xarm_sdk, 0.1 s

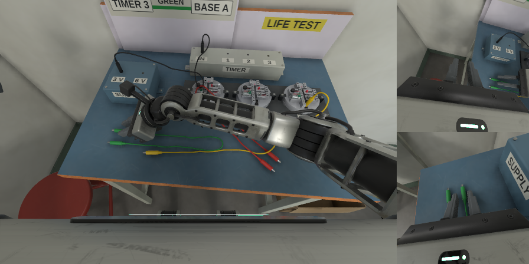R 362 211 25, 6 78 -62, 100 -8 0, 22. L 352 420 199, 74 0 -67, -4 -100 -4, 22. Base. Head 0 60. Camera 106 0 452, 50 0 -87, 0 -100 0
right.set_servo_cartesian([361.8, 210.6, 25.0, -179.7, -51.9, 85.0])
right.set_gripper_position(169)
left.set_servo_cartesian([351.6, 419.9, 199.0, -176.2, -48.0, -4.9])
left.set_gripper_position(172)
base.move(0.0, 0.0, 0.0)
head.move(0.0, 60.3)

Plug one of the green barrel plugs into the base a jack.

right.set_servo_cartesian([362.3, 214.0, 15.6, -179.9, -52.1, 85.0])
left.set_servo_cartesian([351.5, 419.6, 199.1, -176.2, -48.1, -5.0])
base.move(-0.2, 0.0, 0.0)
head.move(-0.1, 60.2)
